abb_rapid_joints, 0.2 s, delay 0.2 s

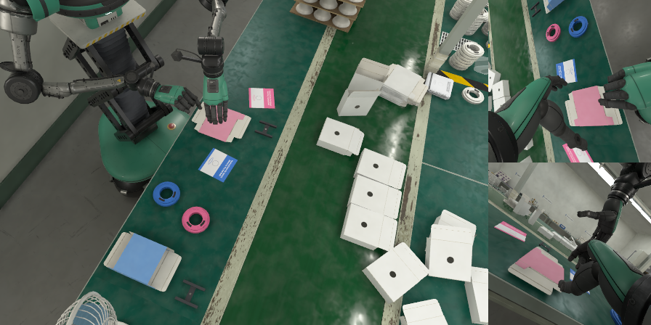R joints 10 33 -54 113 -45 -33 72, 443 12 80, 58 28 -76, 68 34 65, 30, tips 15 15 125, 16 77 125, 6 43 74, -10 40 66, -22 39 59. L joints 67 16 -61 78 54 -91 1, 524 35 168, -23 37 -90, -62 66 43, 96, tips 15 23 116, 21 -115 118, 4 -117 119, -13 -117 115, -28 -114 95. Torso joints 291. Base. Camera 1061 -481 1039, -30 41 -86, 74 67 6
T_ROB_R: MoveAbsJ [10.5,33.0,-54.5,112.9,-45.2,-33.1,72.4], vmax, fine, tool0;
T_ROB_R: g_MoveTo 30.4;
T_ROB_R: Set_thumb [15.5,15.0,124.6];
T_ROB_R: Set_index [15.6,77.3,125.4];
T_ROB_R: Set_middle [6.0,43.4,73.7];
T_ROB_R: Set_ring [-9.8,40.2,65.7];
T_ROB_R: Set_little [-21.5,39.0,59.3];
T_ROB_L: MoveAbsJ [67.1,16.4,-61.1,78.4,54.3,-91.4,1.3], vmax, fine, tool0;
T_ROB_L: g_MoveTo 96.0;
T_ROB_L: Set_thumb [15.4,23.3,116.3];
T_ROB_L: Set_index [20.9,-114.8,118.5];
T_ROB_L: Set_middle [3.9,-116.8,118.8];
T_ROB_L: Set_ring [-12.5,-117.2,115.4];
T_ROB_L: Set_little [-28.3,-114.3,94.9];
Set_torso [290.9];
Set_base [0.0,0.0,0.0];

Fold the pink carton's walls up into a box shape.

T_ROB_R: MoveAbsJ [10.4,33.1,-54.4,113.1,-45.3,-33.2,72.5], vmax, fine, tool0;
T_ROB_R: g_MoveTo 29.8;
T_ROB_R: Set_thumb [14.5,16.0,124.5];
T_ROB_R: Set_index [15.5,78.0,125.6];
T_ROB_R: Set_middle [6.0,43.4,74.7];
T_ROB_R: Set_ring [-9.8,40.9,66.3];
T_ROB_R: Set_little [-20.5,39.0,59.8];
T_ROB_L: MoveAbsJ [66.2,10.4,-66.6,65.1,57.6,-90.9,-20.4], vmax, fine, tool0;
T_ROB_L: Set_thumb [15.3,22.9,116.8];
T_ROB_L: Set_index [20.9,-115.8,118.5];
T_ROB_L: Set_middle [3.9,-116.8,119.8];
T_ROB_L: Set_ring [-12.6,-117.2,115.5];
T_ROB_L: Set_little [-27.9,-114.6,94.8];
Set_base [0.0,0.2,0.0];
